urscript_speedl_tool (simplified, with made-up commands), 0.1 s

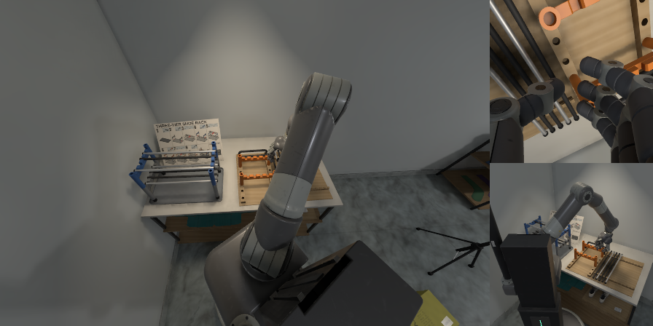R 189 742 656, -22 97 8, -91 -24 35, 15, tips 0 -20 175, 30 18 178, 0 18 178, -30 19 178. Base. Head -35 50. Camera 920, 0 77 64, 100 0 0

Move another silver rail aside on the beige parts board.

speedl(in_tool([-0.079, -0.211, 0.070, -0.13, 0.14, -0.61]), a=5)
rq_move(230)
set_thumb([0.000, 0.000, 0.000])
set_index([0.000, 0.000, 0.000])
set_middle([0.000, 0.000, 0.000])
set_ring([0.000, 0.000, 0.000])
set_base([0.000, 0.000, 0.00])
set_head([0.00, 0.00])
